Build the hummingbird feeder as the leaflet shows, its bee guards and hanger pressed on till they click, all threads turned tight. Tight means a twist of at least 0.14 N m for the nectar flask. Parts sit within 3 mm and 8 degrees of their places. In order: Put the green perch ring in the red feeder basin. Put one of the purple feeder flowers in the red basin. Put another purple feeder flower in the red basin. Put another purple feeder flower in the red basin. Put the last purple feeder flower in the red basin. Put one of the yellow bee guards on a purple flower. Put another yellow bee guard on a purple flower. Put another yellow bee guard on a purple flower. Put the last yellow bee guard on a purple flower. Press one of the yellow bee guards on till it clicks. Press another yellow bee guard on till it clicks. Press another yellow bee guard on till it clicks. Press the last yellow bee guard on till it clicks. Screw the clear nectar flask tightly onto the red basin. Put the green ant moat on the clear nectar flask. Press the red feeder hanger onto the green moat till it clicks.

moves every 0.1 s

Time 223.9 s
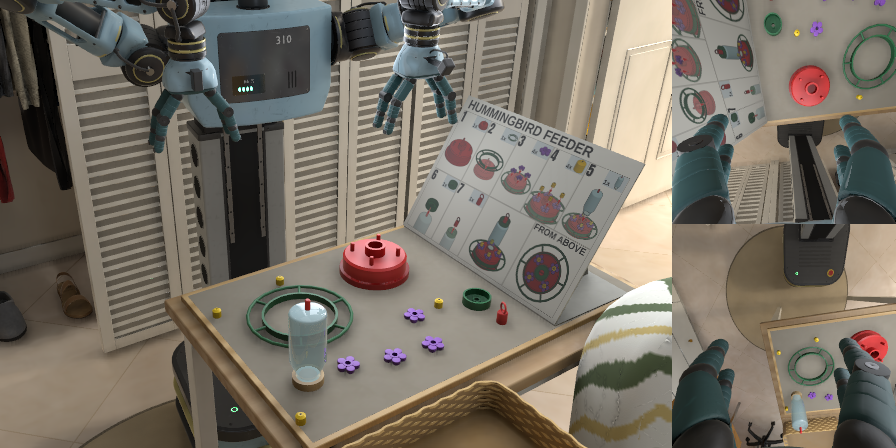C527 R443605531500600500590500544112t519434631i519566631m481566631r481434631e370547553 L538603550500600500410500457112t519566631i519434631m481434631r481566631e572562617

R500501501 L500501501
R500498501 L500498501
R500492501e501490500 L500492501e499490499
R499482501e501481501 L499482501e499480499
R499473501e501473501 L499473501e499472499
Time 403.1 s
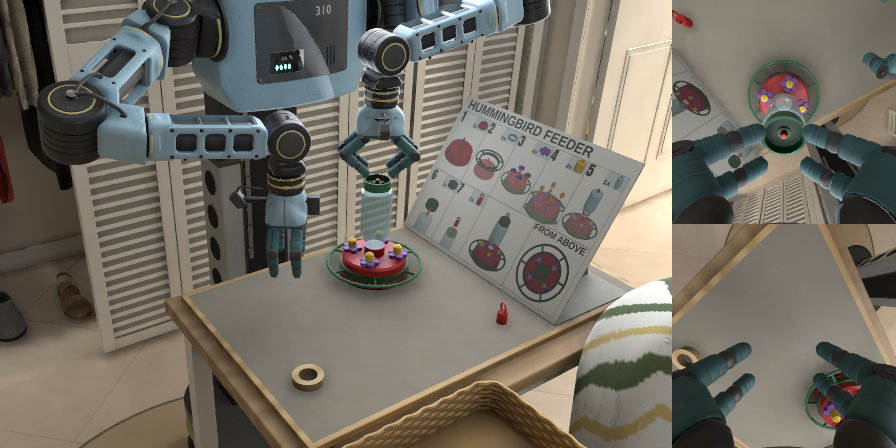C527 R483650505500600500503500600062t519461622i519539622m481539622r481461622e409586490 L521625537500600500400500499030t519523609i519477609m481478609r481523609e584555577

L503495499500499500500t500499500i500501500m500501500r500499500e499492502
L509484495500498500500
L521482487500497500500m500499501
L535489479500497500500
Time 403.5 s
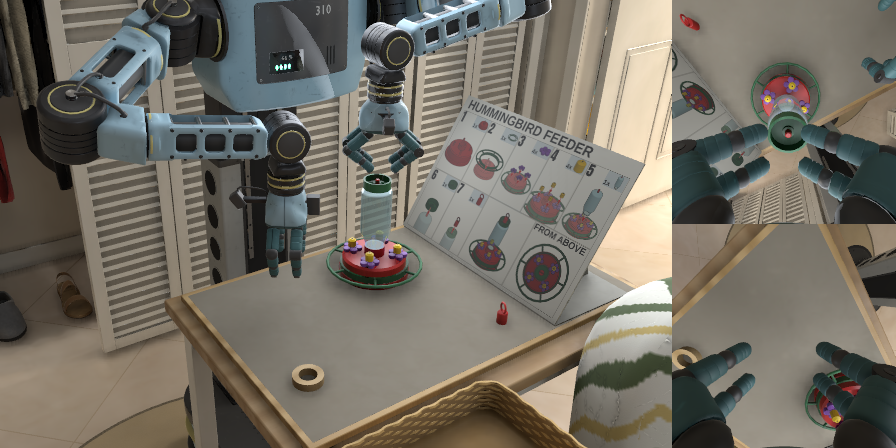C527 R483650505500600500503500600062t519461622i519539622m481539622r481461622e409586490 L524622535500600500400500497028t519522609i519478609m481479609r481522609e585553579

L546502472500496500500
L552515468500496500500
L553525468500495499500
L552532469500495499500
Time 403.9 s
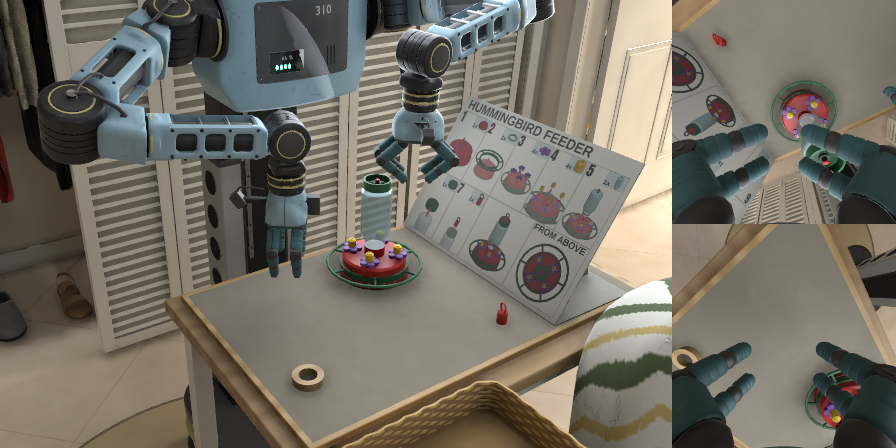C527 R483650505500600500503500600062t519461622i519539622m481539622r481461622e409586490 L538624525499600501400499493028t519522609i519478609m481478609r481522609e588556582

L550537470499495499500
L549542471499496499500
L547545472499496499500
L545547473499496499500
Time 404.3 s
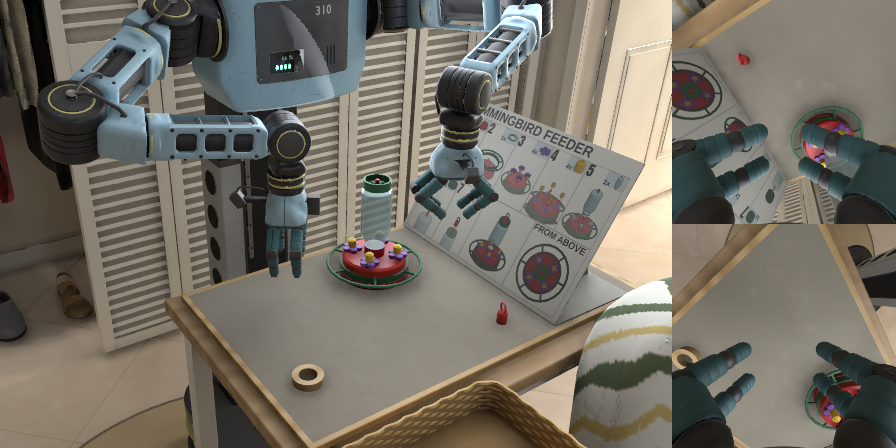C527 R483650505500600500504500600062t519461622i519539622m481539622r481461622e409586490 L551634516499600501401500488028t519522609i519478609m481478609r481522609e588563580

L543549475499495499500e492522486
L540552476499496499500
L537551478499496499500
L532548481499496499500
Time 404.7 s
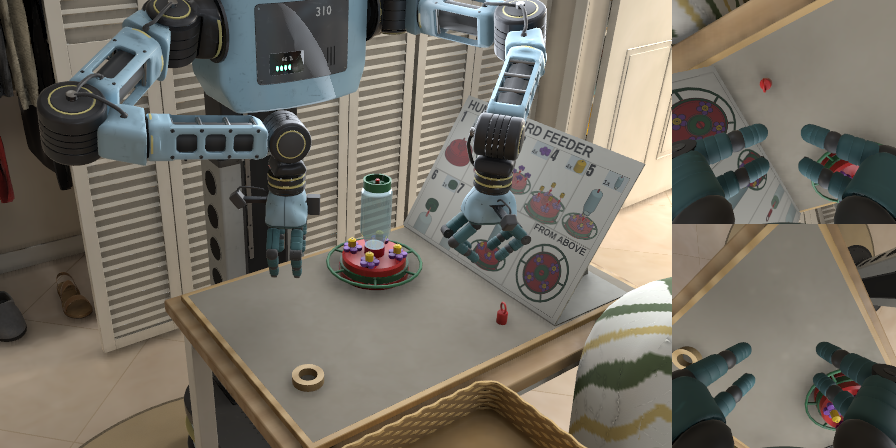C527 R483650505500600500504500600062t519461622i519539622m481539622r481461622e409586490 L566651506499600501401500483028t519522609i519478609m481478609r481522609e585571576

L525541485
L517532490498498499500
L510521494
L505512497499499499500
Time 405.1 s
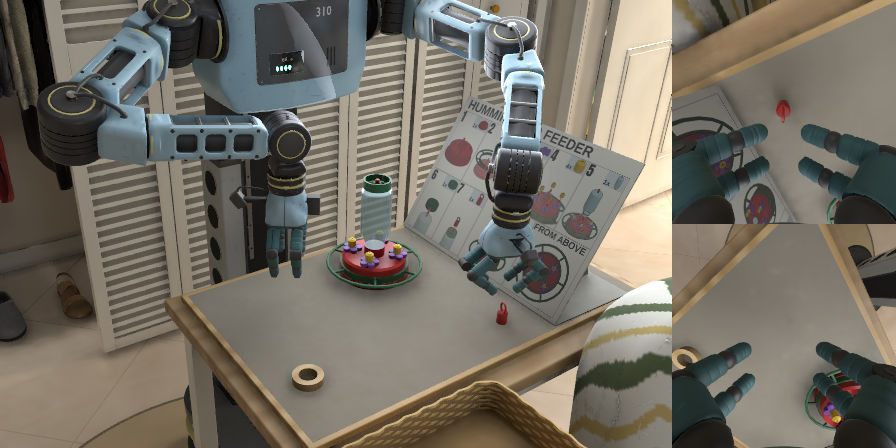C527 R483650505500600500504500600062t519461622i519539622m481539622r481461622e409586490 L573662502500600501402500480028t519522609i519478609m481478609r481522609e581578572

hold
hold
hold
hold
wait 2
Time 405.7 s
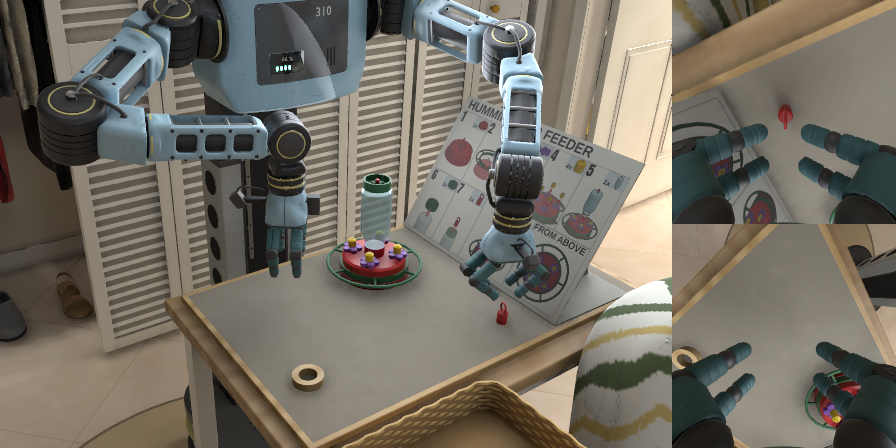C527 R483650505500600500503500600062t519461622i519539622m481539622r481461622e409586490 L573664502500600501402500480028t519522609i519478609m481478609r481522609e580579572

hold
hold
L500500501
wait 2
L499508501499498500500
L498516502499497501500
L497520502
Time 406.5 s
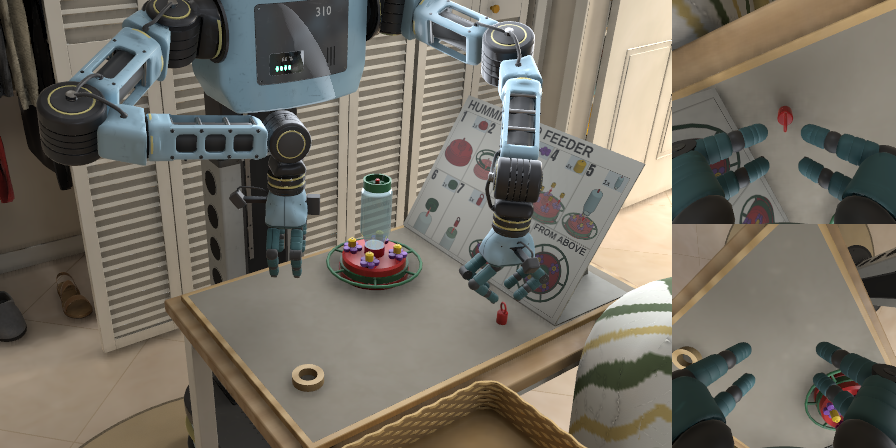C527 R483650505500600500503500600062t519461622i519539622m481539622r481461622e409586490 L573666502500600500402500478028t519522609i519478609m481478609r481522609e580580571

L498518502
L499514501
L499509501
hold
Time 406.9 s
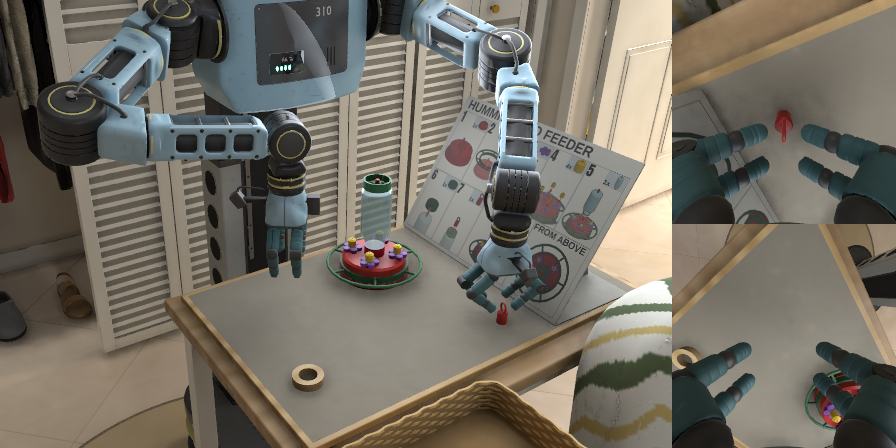C527 R483650505500600500503500600062t519461622i519539622m481539622r481461622e409586490 L573670502499600500403499477028t519522609i519478609m481478609r481522609e578583571

L500503501
hold
hold
hold
Lt500495500i500505500m500505500r500495500
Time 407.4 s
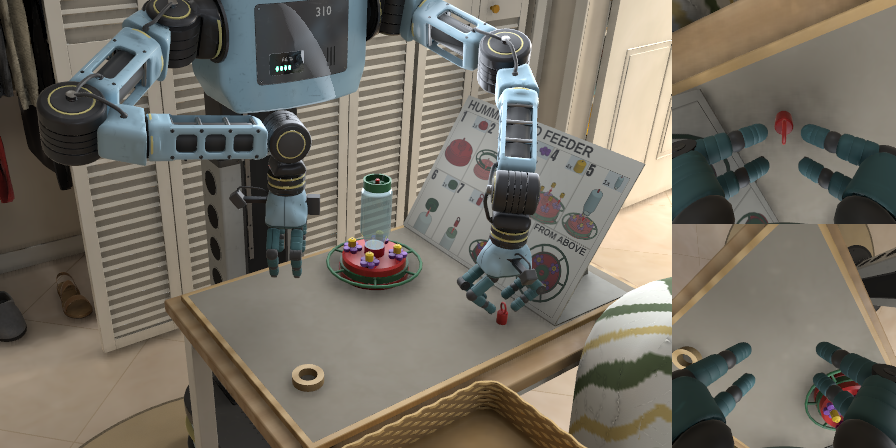C527 R483650505500600500504500600062t519461622i519539622m481539622r481461622e409586490 L573671502499600500403499477027t519522609i519478609m481478609r481522609e578583571

hold
Lt500495500i500505500m500505500r500495500
Lt500495500i500505500m500505500r500495500
Lt500495500i500505500m500505500r500495500
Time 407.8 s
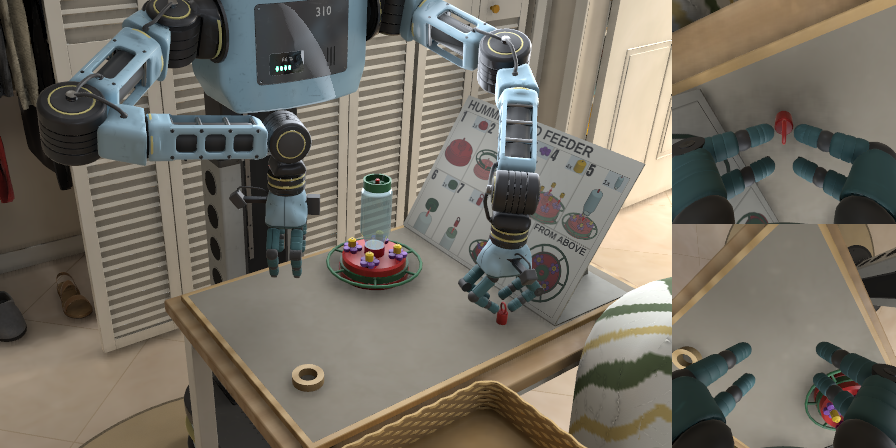C527 R483650505500600500503500600062t519461622i519539622m481539622r481461622e409586490 L573671502499600500403499477014t519515609i519484609m481484609r481516609e578583571

Lt500495500i500505500m500505500r500495500
Lt500495500i500505500m500505500r500495500
Lt500495500i500505500m500505500r500495500
Lt500495500i500505500m500505500r500495500
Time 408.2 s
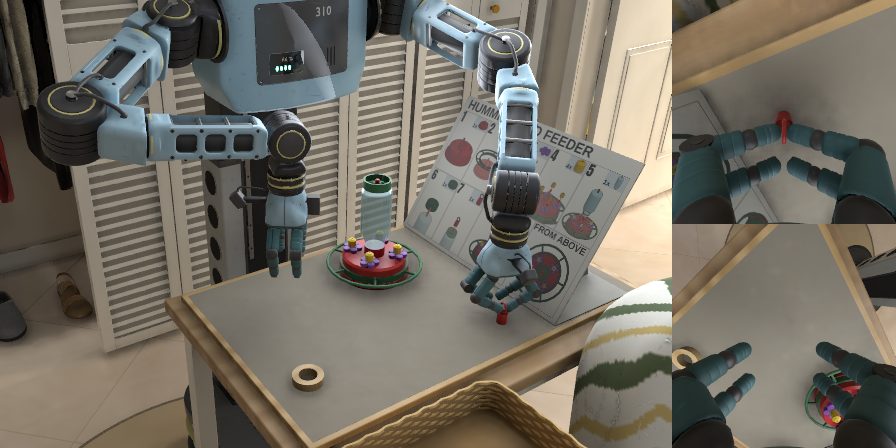C527 R483650505500600500503500600062t519461622i519539622m481539622r481461622e409586490 L573671502499600500403499477002t519509609i519490609m481490609r481510609e578583571

Lt500495500i500505500m500505500r500495500
Lt500496500i500505500m500505500r500495500
Lt500498499i500503498m500503498r500497498
Lt500496496i500507494m500507494r500493494
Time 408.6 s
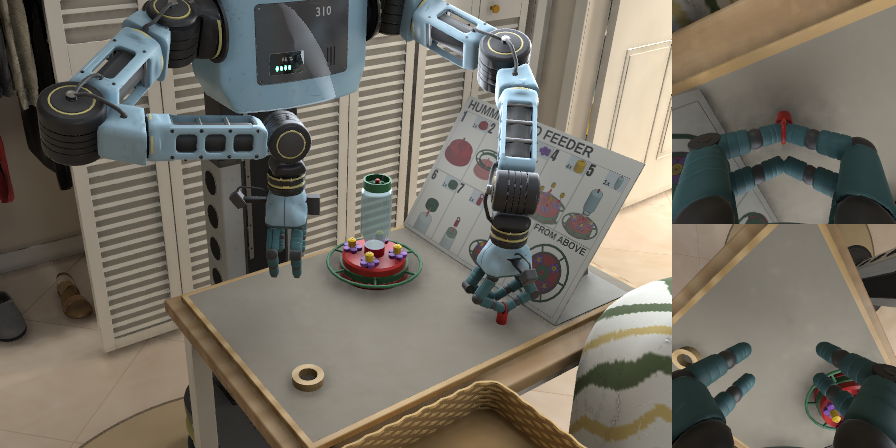C527 R483650505500600500504500600062t519461622i519539622m481539622r481461622e409586490 L573671502499600500403499477000t519505609i519494609m481494609r481506609e578583571

Lt500494494i500510491m500511491r500490491
Lm500510491
Lt500494496i500509494m500509494r500491494
Lt500496497i500506496m500505496r500495496
L500499501t500497498i500505497m500504497r500496497
L500491501m500504497
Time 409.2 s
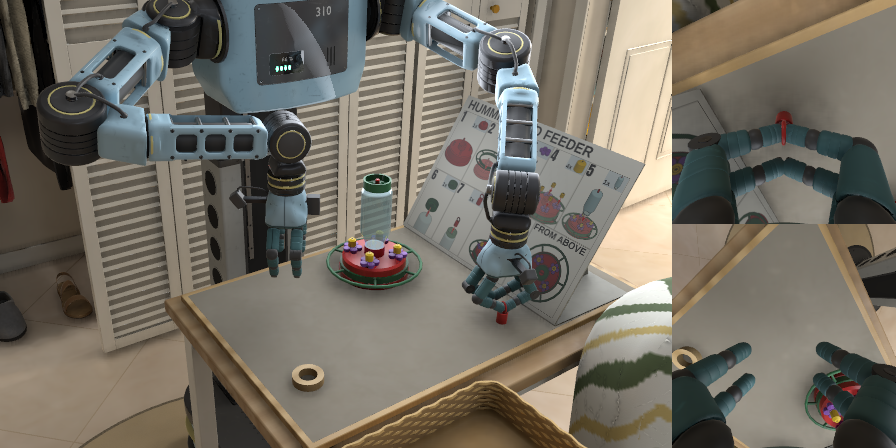C527 R483650505500600500504500600062t519461622i519539622m481539622r481461622e409586490 L573670502499600500403499477000t519505609i519494609m481494608r481506608e578583571

L500480501
L498469502500506500500
L496460503500513500500
L493453507500519499500
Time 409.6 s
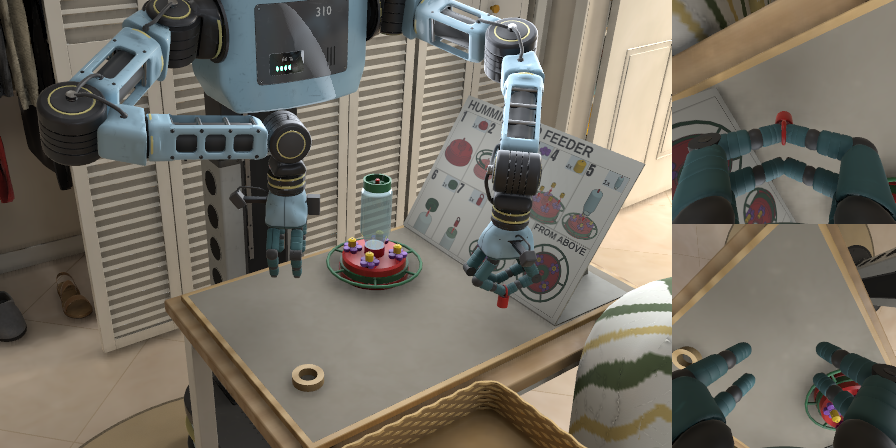C527 R483650505500600500503500600062t519461622i519539622m481539622r481461622e409586490 L572662502500600500402499482000t519505609i519494609m481494608r481506608e581579573

L488449510500523499500t500496497i500506496m500506496r500494496
L483448515500525500500t500495497i500507495m500507495r500493496
L478449518500526500500t500495496i500508494m500508494r500492494
L474452522501526500500t500494496i500509493r500491494e510469515
